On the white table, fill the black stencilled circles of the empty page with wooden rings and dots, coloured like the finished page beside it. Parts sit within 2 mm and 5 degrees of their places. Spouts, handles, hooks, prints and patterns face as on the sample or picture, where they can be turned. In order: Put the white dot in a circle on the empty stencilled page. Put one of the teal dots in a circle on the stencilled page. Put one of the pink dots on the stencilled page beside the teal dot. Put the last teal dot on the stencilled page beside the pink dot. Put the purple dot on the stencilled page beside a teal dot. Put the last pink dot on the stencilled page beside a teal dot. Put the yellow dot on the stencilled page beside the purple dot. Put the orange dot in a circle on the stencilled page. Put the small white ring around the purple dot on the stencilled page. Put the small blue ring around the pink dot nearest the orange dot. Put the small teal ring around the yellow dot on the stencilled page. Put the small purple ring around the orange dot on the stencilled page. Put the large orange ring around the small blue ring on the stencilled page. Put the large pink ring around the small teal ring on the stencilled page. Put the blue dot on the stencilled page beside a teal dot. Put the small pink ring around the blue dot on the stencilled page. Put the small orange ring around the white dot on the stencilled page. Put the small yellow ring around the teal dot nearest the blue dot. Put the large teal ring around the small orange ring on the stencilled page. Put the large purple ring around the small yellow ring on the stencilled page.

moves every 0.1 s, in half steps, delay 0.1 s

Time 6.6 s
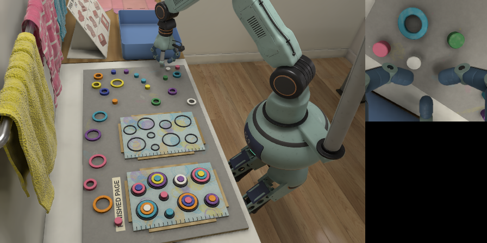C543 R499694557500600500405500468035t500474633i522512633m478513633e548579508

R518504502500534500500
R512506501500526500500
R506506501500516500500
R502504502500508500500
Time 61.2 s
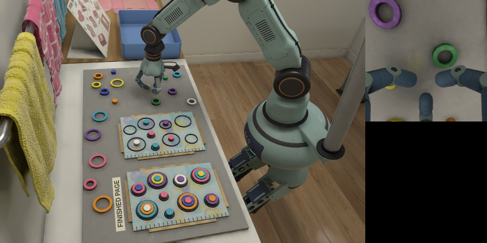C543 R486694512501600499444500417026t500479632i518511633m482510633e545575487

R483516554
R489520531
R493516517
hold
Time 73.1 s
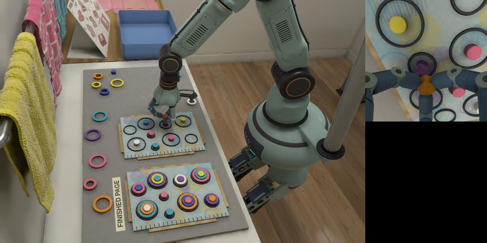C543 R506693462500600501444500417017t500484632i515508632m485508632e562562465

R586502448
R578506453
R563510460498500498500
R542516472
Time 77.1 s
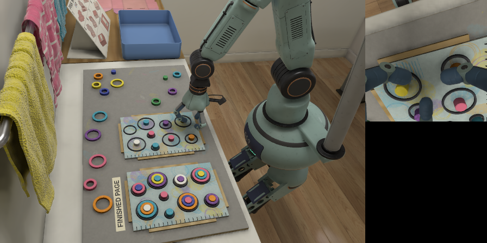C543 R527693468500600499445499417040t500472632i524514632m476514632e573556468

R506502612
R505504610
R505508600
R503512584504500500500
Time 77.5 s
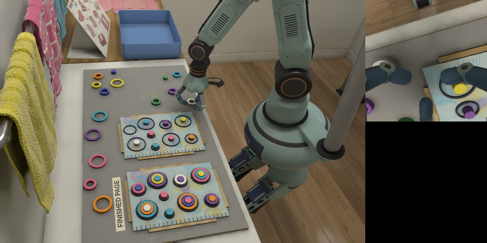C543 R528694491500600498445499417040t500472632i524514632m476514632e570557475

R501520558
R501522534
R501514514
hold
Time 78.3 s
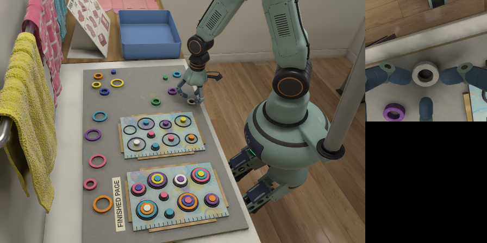C543 R528698502500600500445500417040t500472632i524514632m476514632e566560479

R498516500
R498520500
R500520500
R500516500
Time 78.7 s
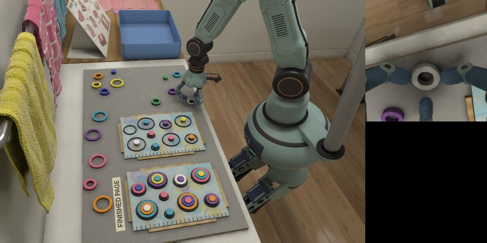C543 R528701502500600500445500417040t500472632i524514632m476514632e562562480

R500510500
hold
hold
hold
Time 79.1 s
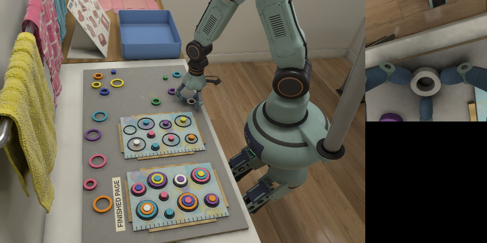C543 R528703502500600500445500417040t500472632i524514632m476514632e561562481

Rt500506500i496498500m504498500
hold
hold
Rt500503500i496498500m504498500
Rt500499500i499499500m501499500
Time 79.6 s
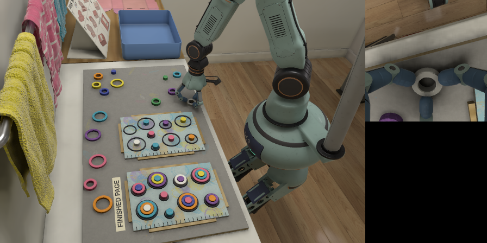C543 R528703502500600500445500417032t500477633i521512633m479512633e561562481

Rt500501499i496498498m504497498
Rt500502498i495497497m506497497
Rt500501498m504498497
R500498500t500502498m505498497
R500494500
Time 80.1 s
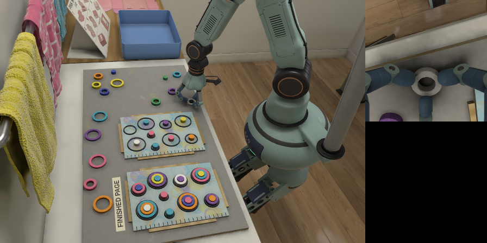C543 R528703502500600500445500417032t500476632i521512632m479511632e561562481

R498482498t500503499
R496466494
R484458477
R468456453
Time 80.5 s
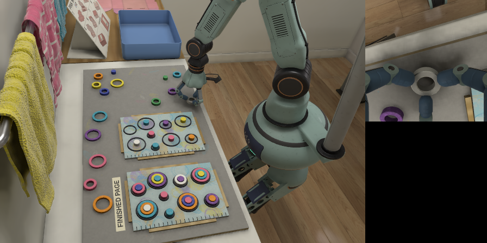C543 R527698501500600500444500417031t500476632i520512632m479511632e566559478

R452466432
R443482421498500500500
R436494413
R436500413
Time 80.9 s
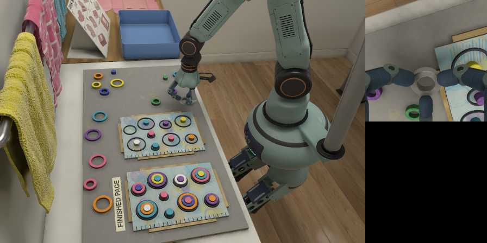C543 R517692486500600501444501417031t500476632i520512632m479511632e566559472

R443504417
R450508428
R461512445
R475518466
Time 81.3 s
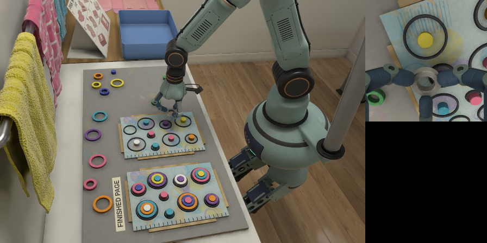C543 R505693470501600501444501417031t500476632i520512632m479511632e559563467

R489514483
R496506494
hold
Ri497497498m504497498
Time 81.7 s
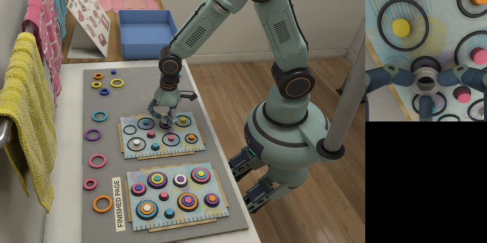C543 R502695466500600500444500417031t500476632i520512632m479511632e557564466

hold
hold
hold
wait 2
R500508502
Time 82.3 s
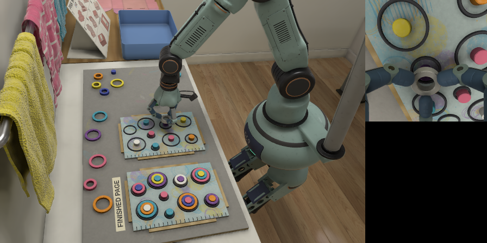C543 R502695466500600500444500417031t500476632i520511632m479511632e557564466

R500514502
R500518500
R500518500
R500518500
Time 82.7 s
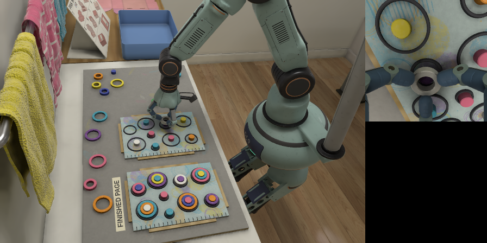C543 R502698467500600500444500417031t500476632i521511632m479511632e555566466

R500516500
R500512500
R500508500
hold
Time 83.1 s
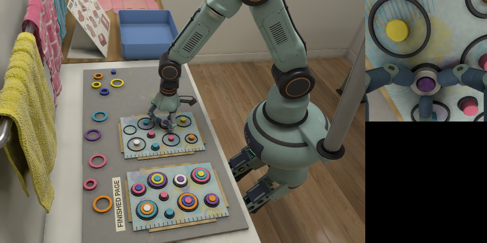C543 R502701467500600500444500417031t500476632i521511632m479511632e553567466

hold
R500500500
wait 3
Rt500503498i498497498m503498499
Rt500501499i499499499m501499499
Rt500499500i501500500m499500500
Rt500497500i502502500m497502500
Rt500496500i503502500
Rm497502500
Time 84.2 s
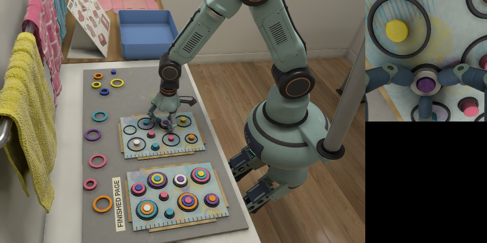C543 R502701467500600500444500417036t500473632i522512632m477512632e553567466

Rm498502500
Ri501501501
Rt500500501
R500492500
R500480502
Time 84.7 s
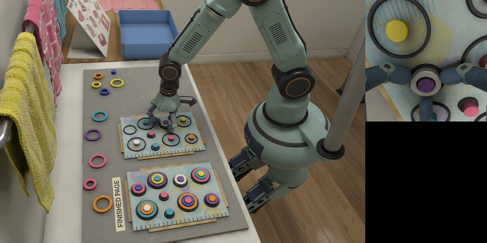C543 R502701467500600500444500417040t500472633i524514633m476514632e554567466

R485472511m500500501
R466470525
R441476541
R420486553
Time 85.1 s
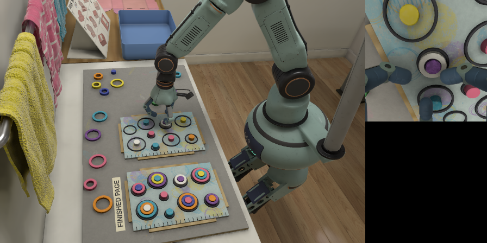C543 R495695472500600500445500417040t500472633i524514633m475514633e554567469

R411496560
R409500562
R407502564
R407500564
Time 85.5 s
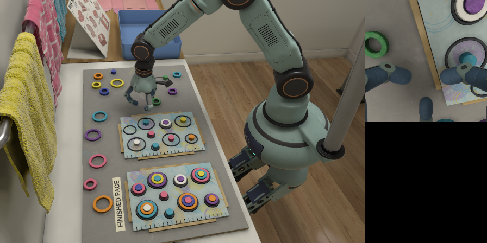C543 R476694485501600500444500417040t500472633i524514633m475514633e542576475

R409500562
R409500562
R407502564
R407502564
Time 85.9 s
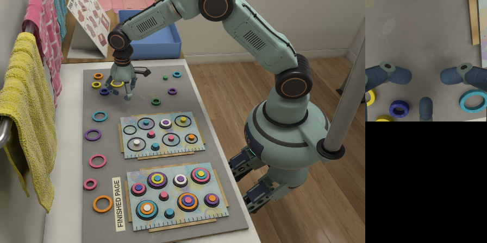C543 R456694499501600500444500417040t500472633i524514633m475514633e530590482

R417506557
R426512548
R447516533
R468520521
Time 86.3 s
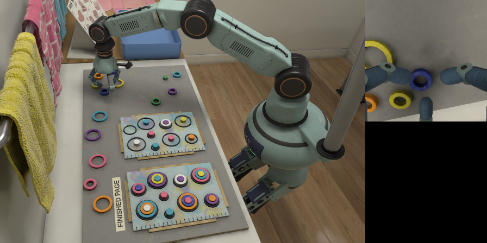C543 R441697510501600500444500417040t500472633i524514633m475514633e521610489

R485514509
hold
hold
R500500500
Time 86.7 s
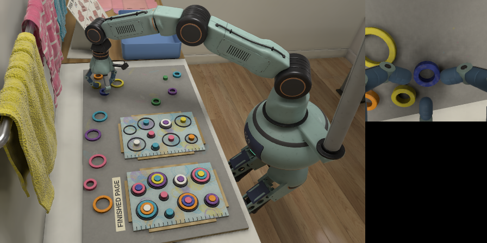C543 R439698511501600500444500417040t500472633i524514633m475514633e520613490

hold
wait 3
R498500498
hold
R500500500
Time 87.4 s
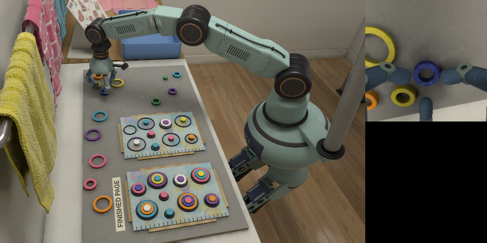C543 R439698511500600500444500417040t500472633i524514633m475514633e520613490

hold
R500502500
R500510500
R500518500
R502520500
R502518500
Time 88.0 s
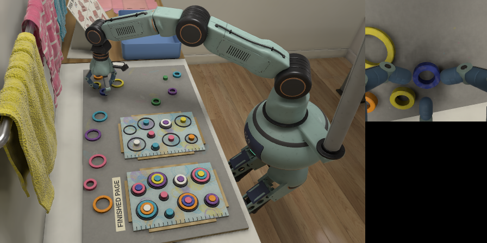C543 R439701511500600500444500417040t500472633i524514633m475514633e520614490

R500514500
R500508500
hold
R500500500
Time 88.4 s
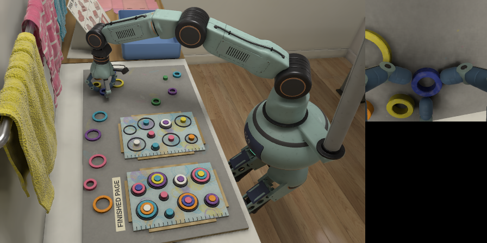C543 R439703511500600500444500417040t500472633i524514633m475514633e519615490

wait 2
Rt500505500i495498500m505497500
hold
Rt500505500i495497500
Rt500499499i499499499m501500499
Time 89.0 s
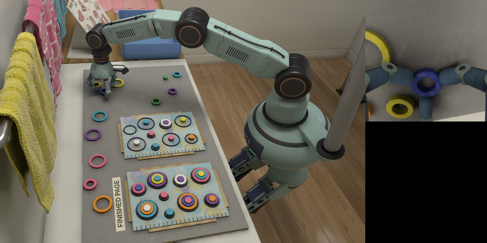C543 R439703511500600500444500417033t500475633i521513633m478512633e519615490

Rt500501498i497498497m504498497
Rt500502498i495497497m505497497
R500500500
R500494500t500503499m505497498
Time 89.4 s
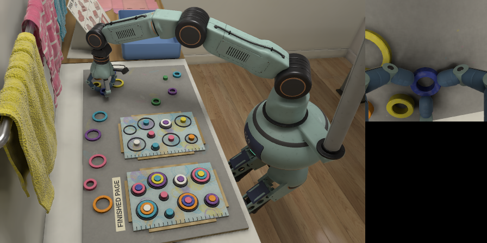C543 R439703511500600500444500417032t500475632i520512632m479512632e519615490

R502484498i495497498
R506468496t500504498m506497497
R517458485
R539454465
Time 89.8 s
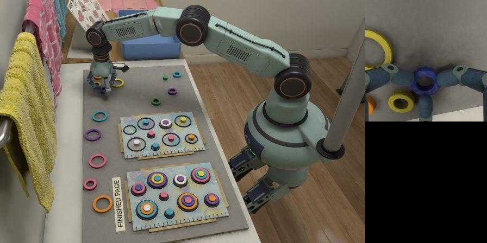C543 R440699510500600500444500417031t500475632i520512632m480511632e521609489

R561460445
R574476431
R580492427
R582498425
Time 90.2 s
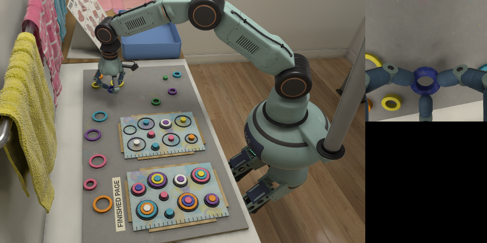C543 R453692498500600500444500417031t500475632i520512632m480511632e531589480

R582500427
R582500427
R584500427
R584500427i495496497m505498498
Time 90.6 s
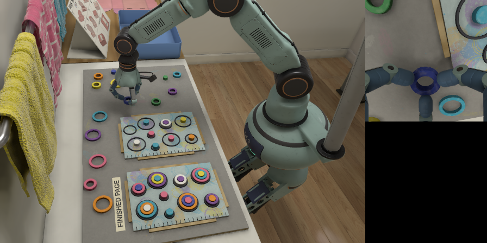C543 R470692482500600500444500417031t500475632i520512632m480511632e542576472

R582500427
R580500427
R580500427
R580500427
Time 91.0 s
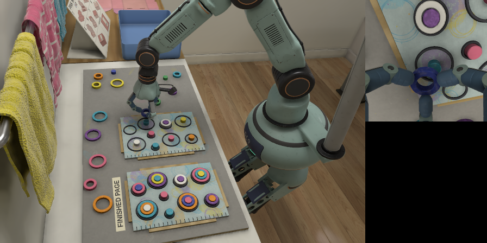C543 R488692465500600501444500417031t500475632i520512632m480511632e553567465

R576502429
R569506438
R556512449
R535516467
